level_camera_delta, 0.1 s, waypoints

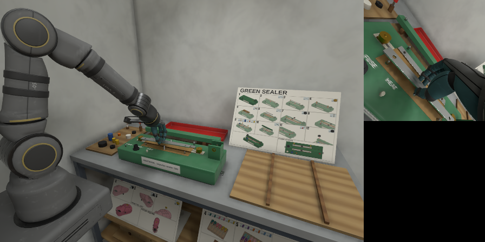R -99 338 694, 9 100 0, 39 -4 92, 13, tips 13 26 104, 20 53 105, 6 52 106. Base. Camera 437, -1 34 94, 100 3 0

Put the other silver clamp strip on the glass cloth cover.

R500500500501502500488t502514496i499495499m499492497 B500500500
